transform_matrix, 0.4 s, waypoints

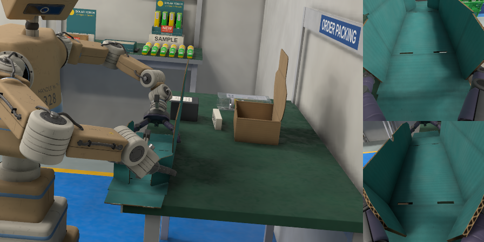R 386 -123 819, -4 91 -41, 99 -2 -14, 126, tips 0 -90 136, 0 89 137. L 393 204 802, -2 -90 -44, -100 2 0, 126, tips 0 84 140, 0 -85 139. Base. Camera 489 -1576 1347, 0 97 -26, 100 2 8
right matrix: 0.133 0.990 -0.041 0.386 0.407 -0.017 0.913 -0.123 0.904 -0.138 -0.406 0.819; gripper: 0.126; thumb: 0.000 -0.090 0.136; index: 0.000 0.089 0.137
left matrix: -0.011 -1.000 -0.019 0.393 -0.439 0.022 -0.898 0.204 0.898 -0.002 -0.439 0.802; gripper: 0.126; thumb: 0.000 0.084 0.140; index: 0.000 -0.085 0.139
base: 0.000 0.000 0.000

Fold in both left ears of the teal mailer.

right matrix: 0.125 0.992 -0.033 0.386 0.403 -0.021 0.915 -0.123 0.906 -0.128 -0.403 0.819; thumb: 0.000 -0.089 0.136; index: 0.000 0.088 0.137
left matrix: -0.011 -1.000 -0.019 0.393 -0.446 0.022 -0.895 0.206 0.895 -0.001 -0.446 0.804; thumb: 0.000 0.083 0.140; index: 0.000 -0.079 0.142
base: 0.000 -0.001 0.000
